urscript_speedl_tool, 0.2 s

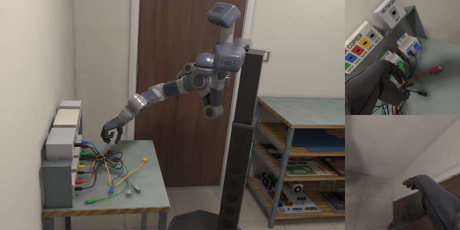R 33 700 2129, 0 100 0, -95 0 30, 96, tips 15 -12 123, 21 106 124, 4 106 125, -13 107 122, -28 104 102. L -227 721 1486, 0 100 4, 99 1 -11, 21, tips 15 -29 124, 24 -65 125, 6 -65 125, -10 -40 66, -21 -39 60. Base. Camera 834, 3 36 93, 100 -8 0

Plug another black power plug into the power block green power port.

speedl(in_tool([0.000, 0.000, 0.000, 0.00, 0.00, 0.00]), a=5) # right
rq_move(0) # right
set_thumb([0.000, 0.000, 0.000]) # right
set_index([0.000, 0.000, 0.000]) # right
set_middle([0.000, 0.000, 0.000]) # right
set_ring([0.000, 0.000, 0.000]) # right
set_little([0.000, 0.000, 0.000]) # right
speedl(in_tool([0.004, -0.001, 0.005, 0.00, 0.00, 0.00]), a=5) # left
rq_move(199) # left
set_thumb([0.000, 0.000, 0.000]) # left
set_index([0.000, 0.000, 0.000]) # left
set_middle([0.000, 0.000, 0.000]) # left
set_ring([0.000, 0.000, 0.000]) # left
set_little([0.000, 0.000, 0.000]) # left
set_base([0.000, 0.000, 0.00])
